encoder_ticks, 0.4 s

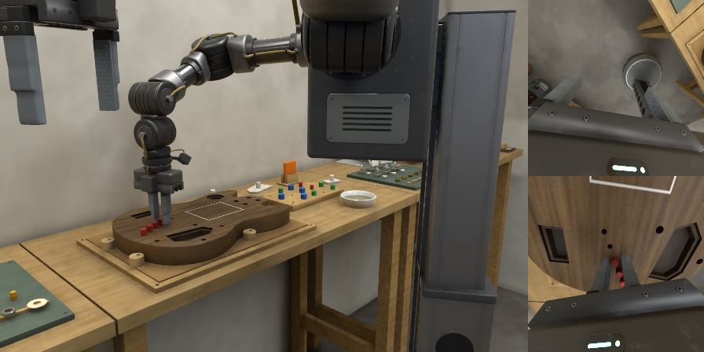R joints 88 11 -112 87 -67 -1 88, 525 -106 78, 1 0 -100, -98 21 0, 21. L joints 3 132 6 131 -65 36 140, 321 461 404, 0 0 -100, 0 -100 0, 110. Torso joints 835. Base. Camera 33 863 443, 23 -94 -24, -97 -23 -1
3047,2178,770,3042,1285,2033,3054,21,2079,3549,2111,3537,1311,2454,3643,110,835,0,0,2048

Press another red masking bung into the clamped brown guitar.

3079,2233,790,3132,1257,2031,3089,21,2079,3550,2114,3539,1312,2454,3646,110,836,0,0,2048
